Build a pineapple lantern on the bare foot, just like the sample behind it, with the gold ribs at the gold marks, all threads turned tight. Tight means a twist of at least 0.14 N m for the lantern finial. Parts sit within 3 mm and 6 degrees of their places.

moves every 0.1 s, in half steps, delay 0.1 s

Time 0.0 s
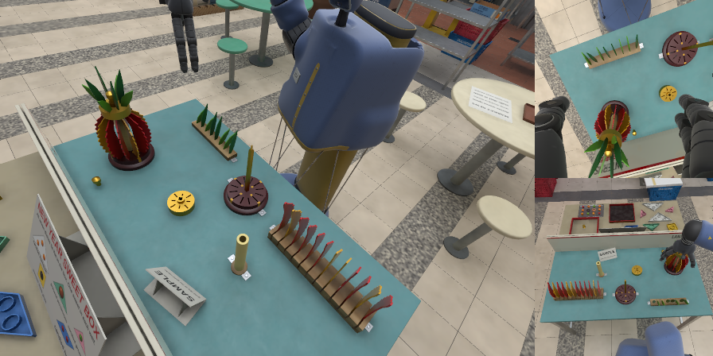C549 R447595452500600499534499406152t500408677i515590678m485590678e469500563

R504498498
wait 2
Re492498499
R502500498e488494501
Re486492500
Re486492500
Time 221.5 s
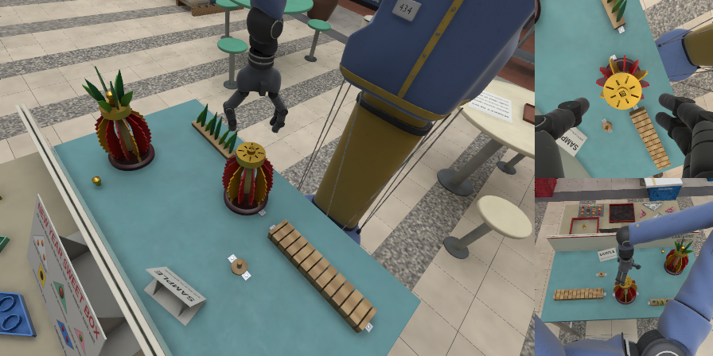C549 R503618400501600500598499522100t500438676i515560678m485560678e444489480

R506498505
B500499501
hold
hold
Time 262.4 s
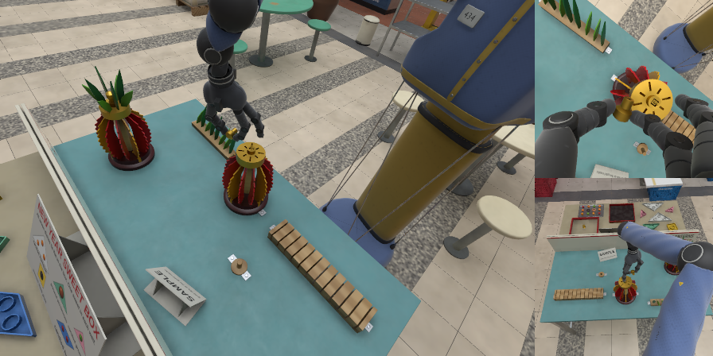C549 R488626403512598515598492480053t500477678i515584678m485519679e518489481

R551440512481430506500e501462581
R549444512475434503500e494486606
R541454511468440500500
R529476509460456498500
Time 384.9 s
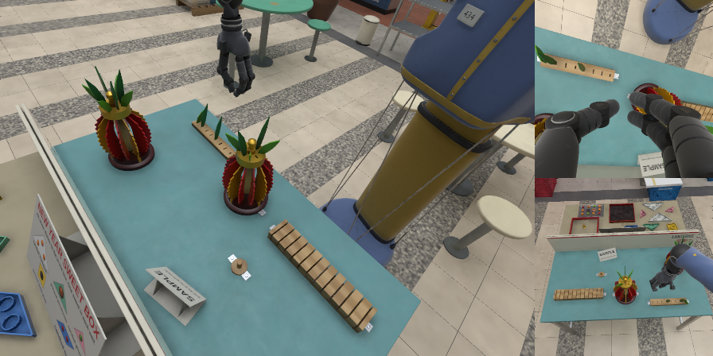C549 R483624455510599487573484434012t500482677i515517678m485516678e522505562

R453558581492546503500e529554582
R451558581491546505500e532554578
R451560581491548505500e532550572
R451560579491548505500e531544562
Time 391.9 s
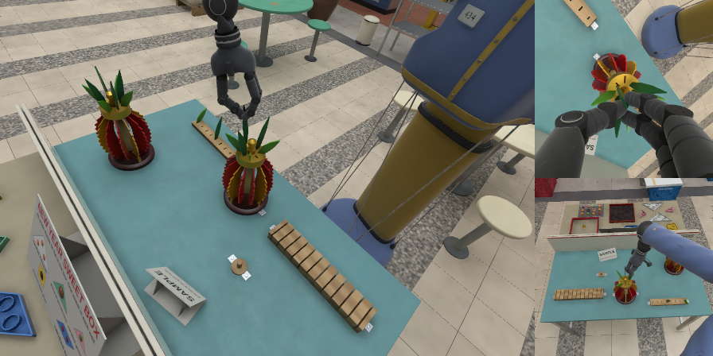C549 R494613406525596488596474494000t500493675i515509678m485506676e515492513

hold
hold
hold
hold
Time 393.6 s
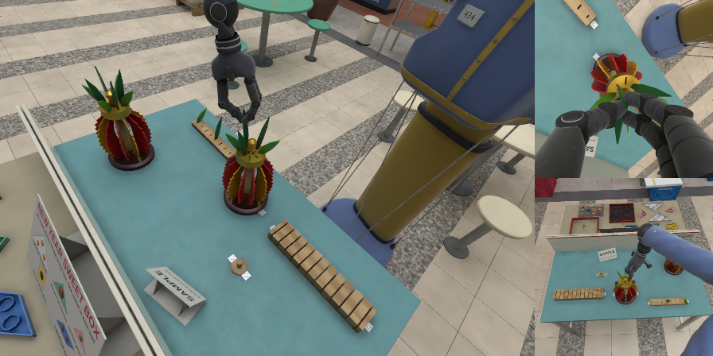C549 R495615406525596487596474494000t500493676i515509677m485506676e514494514

hold
R502502498
R502502498
R504504500
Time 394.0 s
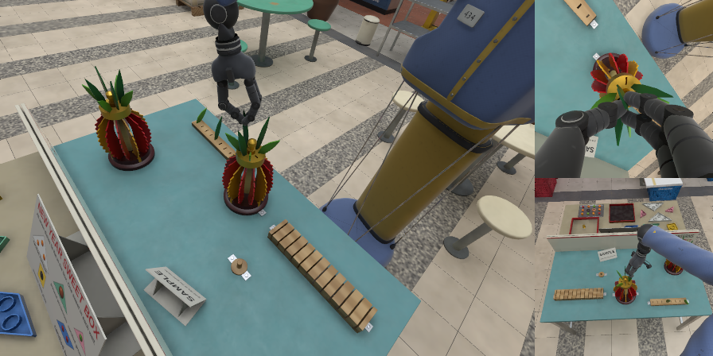C549 R495616406525596488596474494000t500493676i515509677m485506676e514495513

hold
hold
R502496498
hold
hold
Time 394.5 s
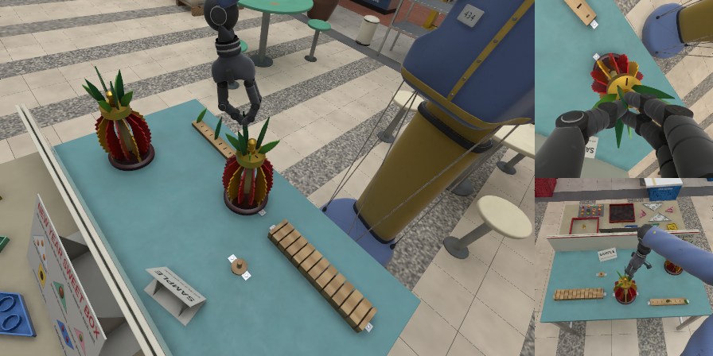C549 R494617406525596487597474494000t500493676i515509677m485506676e514495514

hold
R504496498
hold
hold
R504498498
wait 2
R502502500
R500506502498498498500
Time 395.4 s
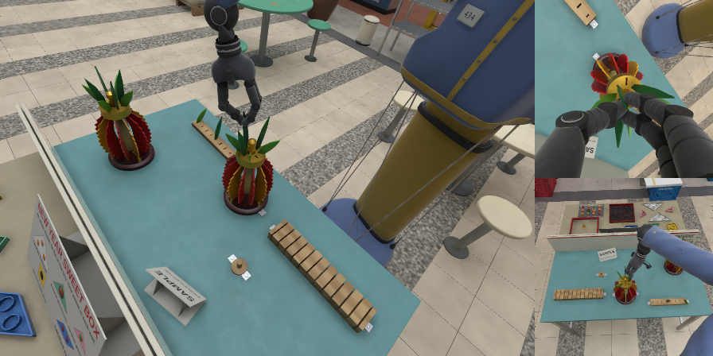C549 R495617406525596487597474494000t500493676i515509677m485506676e514495513

R500508502
R502506500
hold
R504500498
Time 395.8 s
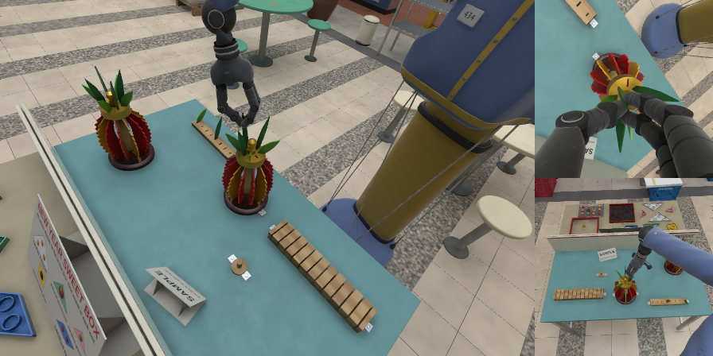C549 R494619406526596487596473495000t500493676i515509677m485506676e513497514

hold
hold
Rt500496499i500503499m500504500
hold
Rm500505500
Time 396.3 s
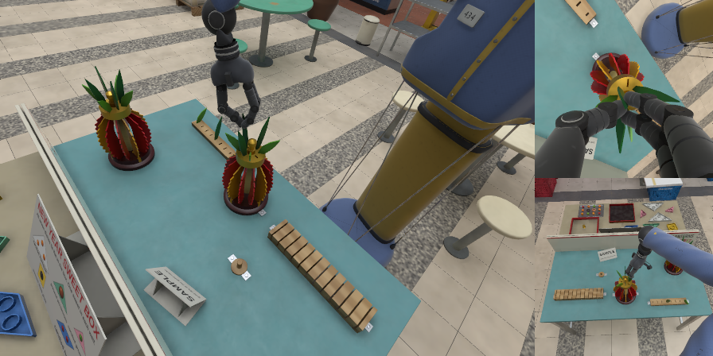C549 R494619406526596487596473495000t500492675i515510677m485507676e513497514

Rt500496499i500503499m500506501
Rt500494501i500505501m500506502
Rt500493502i500506502m500506502
Rt500494502m500505501
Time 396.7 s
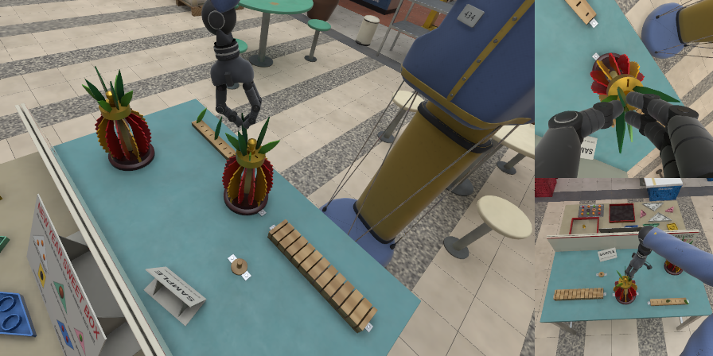C549 R494619406526596487596473495006t500486675i515514677m485514677e513497514

Rt500496501i500503501
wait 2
Rt500499500
hold
R504492500
R500474504t500503499i500497499m500498499
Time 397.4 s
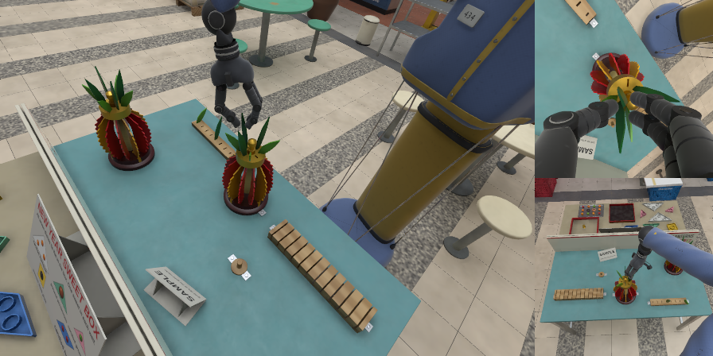C549 R494619406526596487596473495015t500480676i515518678m485518678e513497514

R495456509500502500500t500502500i500498500m500499500
R490442521500508500500t500503499i500497499m500498499
R486444537498516498500t500505498i500495499m500496499e509476545
R477462564494530497500t500501500i500499500m500500501e513486586
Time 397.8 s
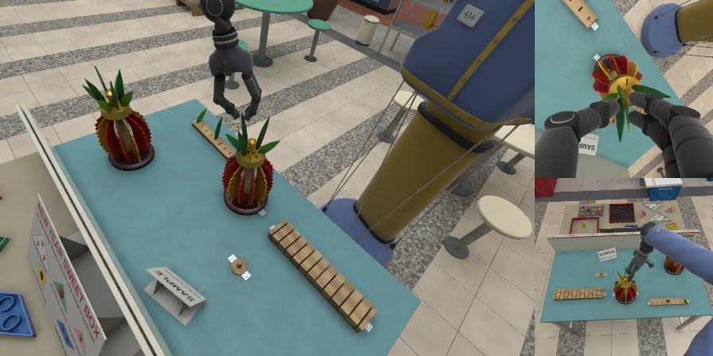C549 R492610410525596485596473491011t500483676i515516678m485517677e515492521

R470482589492544497500t500502500i500498500m500499500e515514622
R464500605491552495500t500497502i500503501m500501501e520540647
R462512608490554497500e526552646
R464526607490554497500e533558640
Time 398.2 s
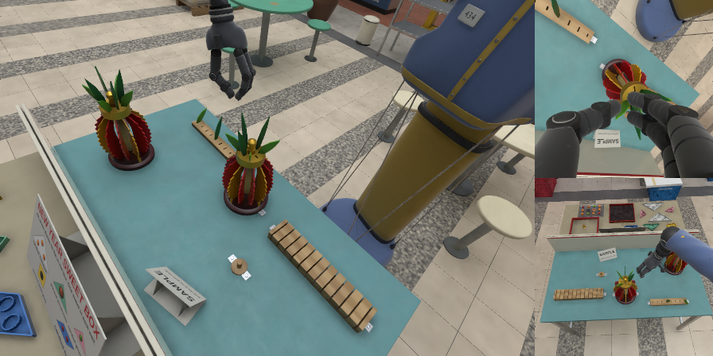C549 R485608429521594472588469463009t500484676i515515678m485516678e520497550

R467538599490550499500e536562627
R469550593492544501500e538560611
R472562589494538501500e538558597
R471568583494534501500e535558582
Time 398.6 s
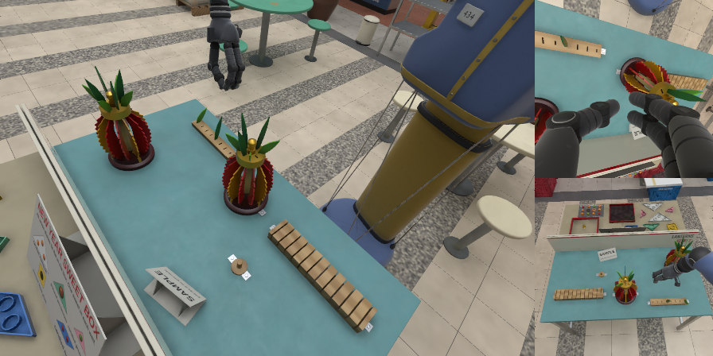C549 R476617450509592461569466437012t500482677i515516678m485516678e528509575

R471570581494534503500e536554572
R473570581494534503500e538548571
R475570582494532503500e539546567
R473570581493532505500
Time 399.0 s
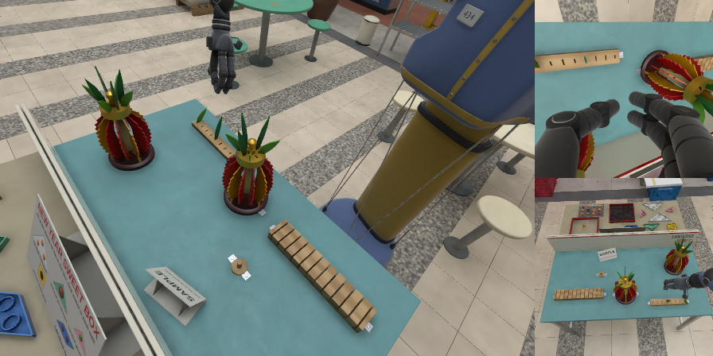C549 R470631466500590457554464424012t500482677i515516678m485516678e534516586

R473572581493534505500
R473570580495534506500
R473570580495534506500
R471570579495532506500e528532533
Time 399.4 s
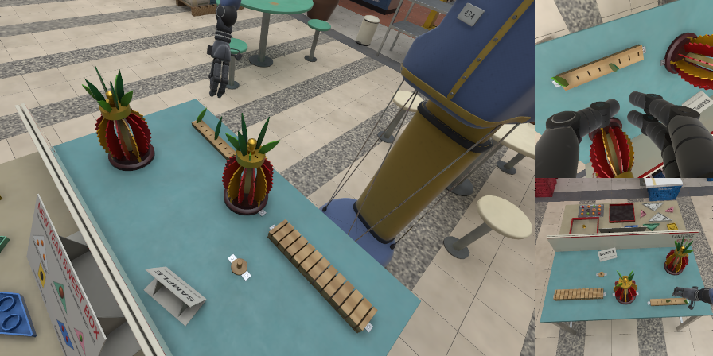C549 R464647484487588455536462415012t500482677i515516678m485516678e542526598

R473570581495532506500e527528529
R473570578495532506500e522532523
R473572576495532506500e518536518
R476570554497526506500e502532500
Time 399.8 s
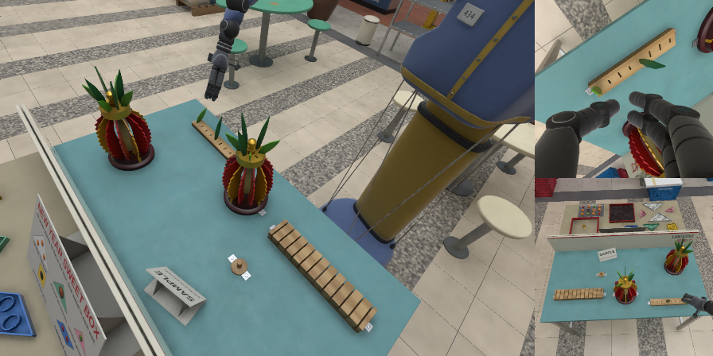C549 R456665504472586457513459410012t500482677i515516678m485516678e549534605

R477564522499514506500e486530482
R486544496500506504500e477522473
R497522494
hold
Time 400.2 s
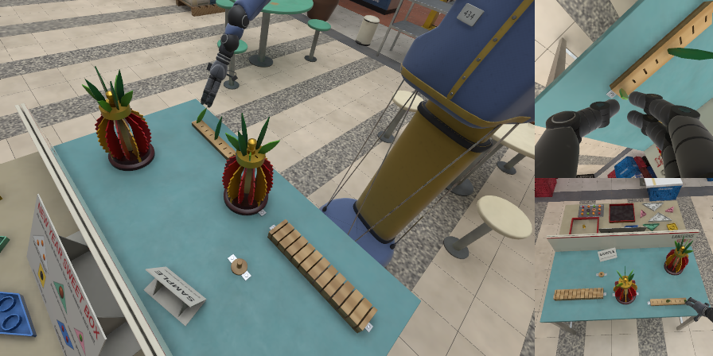C549 R451677508466585459505458409012t500482677i515516678m485516678e546537603

hold
hold
hold
hold
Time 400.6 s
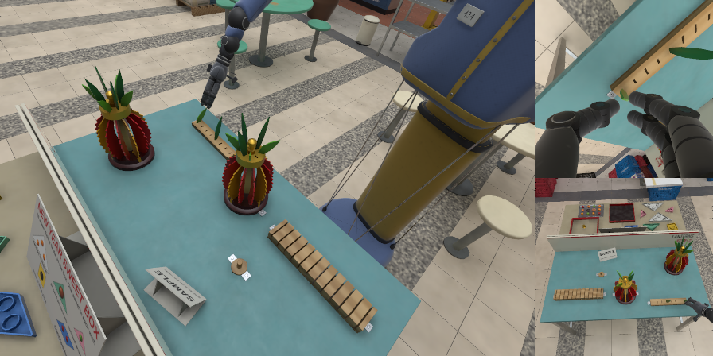C549 R452677509466585459505458409012t500482677i515516678m485516678e547537603

hold
hold
R502494496
hold
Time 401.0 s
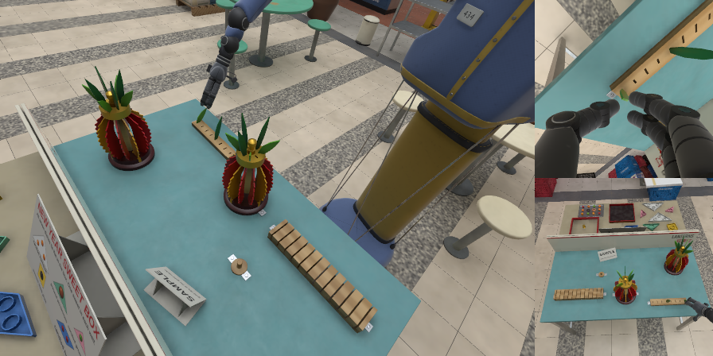C549 R452677508466585459505458409012t500482677i515516678m485516678e546537603

R502496498
hold
hold
R497508494
R489520489
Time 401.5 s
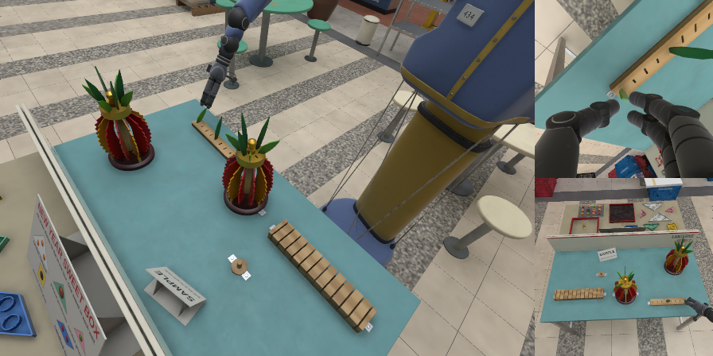C549 R451678508466585459505458409012t500482677i515516678m485516678e546538602

R489524487
R493518489
R495514493
R497510494
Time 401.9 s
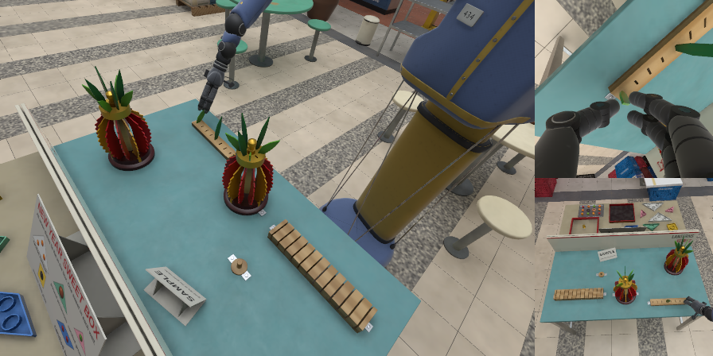C549 R449683506466585459505458409012t500482677i515516678m485516678e543540599

R499504494
hold
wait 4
R504496500
hold
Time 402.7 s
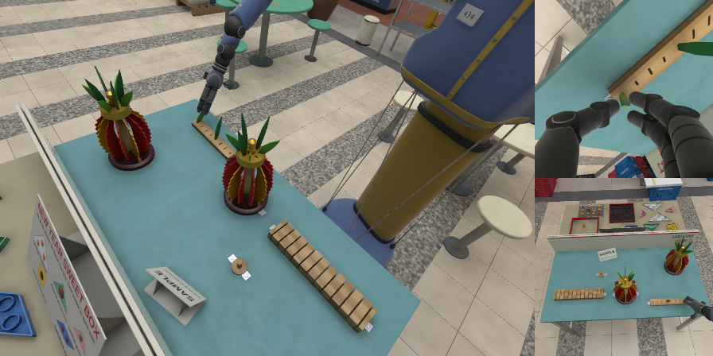C549 R448684505466585459506458409012t500482677i515516678m485516678e542541597

R502496500
R502496500
hold
Rt500505500i500496500m500496500
Ri500495500m500495500
Rt500506500i500495500
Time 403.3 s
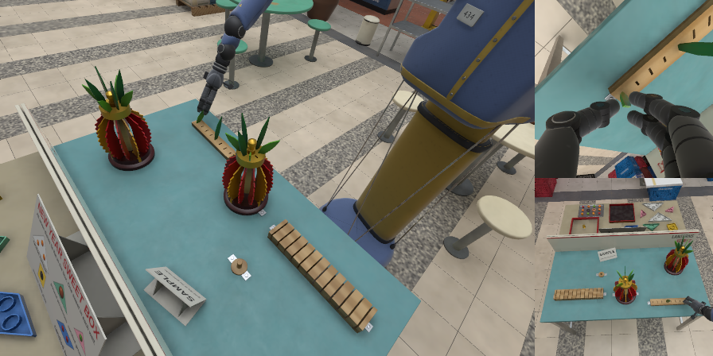C549 R448684505466585459506458409008t500484677i515515678m485515678e542541597

Rt500505500i500495500m500495500
R502494498t500505500i500495500m500495500
R502482498t500501500i500498500m500498500
R502468498t500504498i500497499m500498499
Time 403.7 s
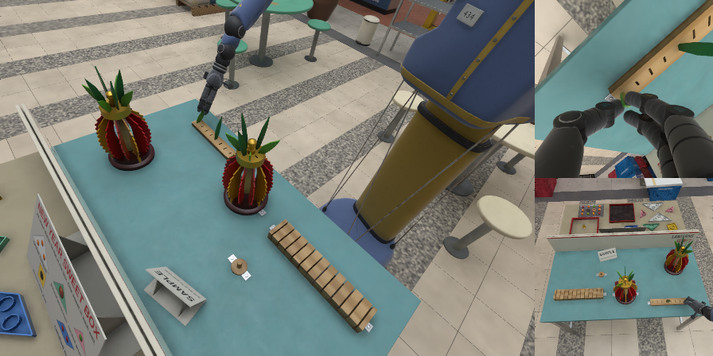C549 R448684505466585459506458409000t500490677i515510679m485509678e542541598

R504448496500498500500t500507496i500494497m500496498
R511434487500496500500t500510495i500493496m500494497e507472511
R527430459500490500500i500493497e502470504
R544434430500482498500t500507497i500493497
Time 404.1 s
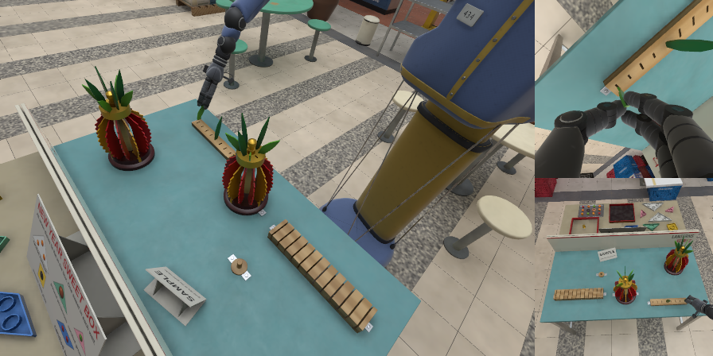C549 R449675504466584458507458409000t500493675i515509678m485506677e544537601

R553440417500478498500
R554438415500478498500
R554440415500478498500
R554438415500478498500e482480480
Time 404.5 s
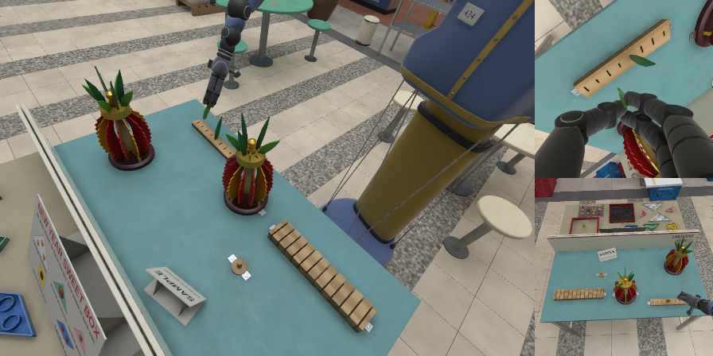C549 R460660486474585454521458411000t500493675i515509678m485506676e543532599

R553440417500478498500e481476476
R553438417500478498500e477476473
R551440417500478498500e475476469
R554442415500478498500
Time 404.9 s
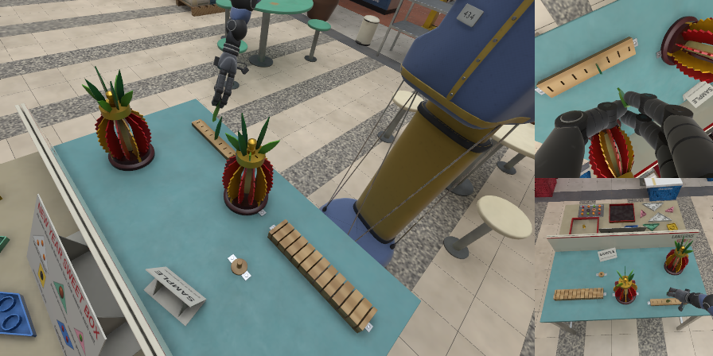C549 R471648469482585451534458416000t500493675i515509678m485506676e539526594

R554440415500478498500
R553440417498480498500
R553440417498478498500e473476457
R553440419500478498500e471470454
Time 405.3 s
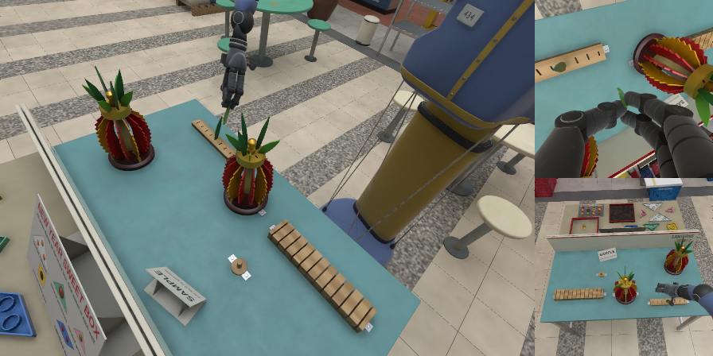C549 R481637453489585448545458421000t500493675i515509678m485506676e535523589

R554438415500478498500e470470448
R554440415500478498500e470472446
R553442417500478498500e472474447
R551444419500480498500e472474443
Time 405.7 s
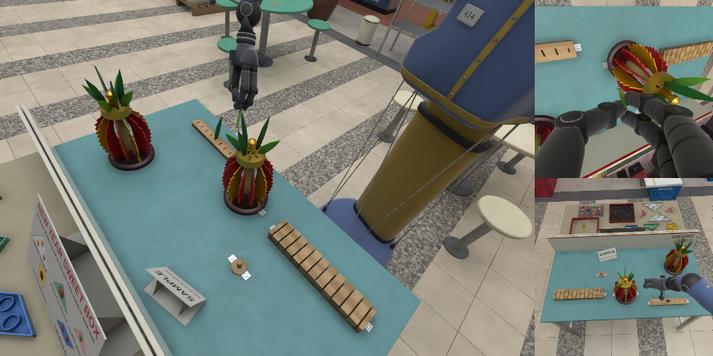C549 R492625436498585448556457429000t500493675i515509678m485506676e529516578

R545466424500482498500e472486443
R536488434500486500500e474494443
R521522454500492500500
R509536475
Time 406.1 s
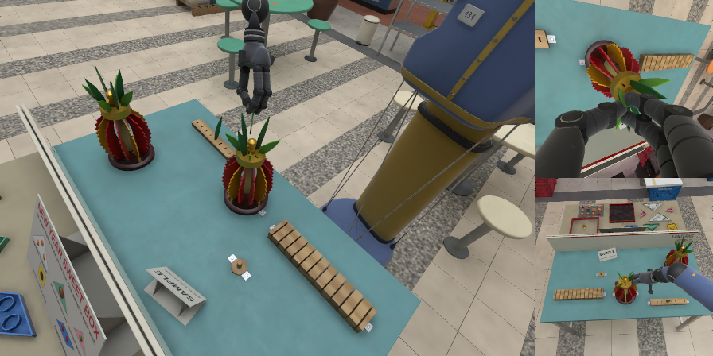C549 R501618420506585448565457437000t500493675i515509678m485506676e523512565

R503528492
R504510500t500506498i500492497
R504498500500500500500
hold
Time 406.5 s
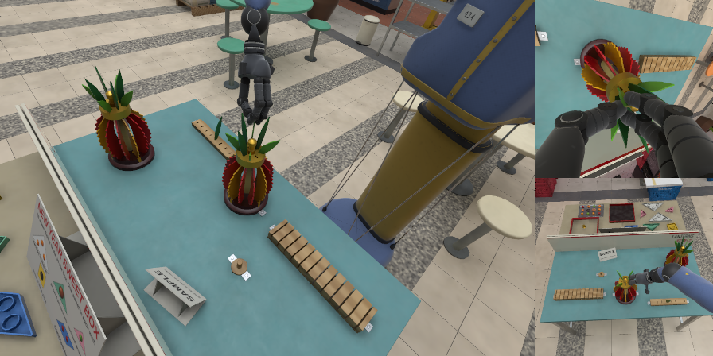C549 R502624416507585448565457438000t500493675i515509678m485506676e521515562

hold
hold
hold
hold
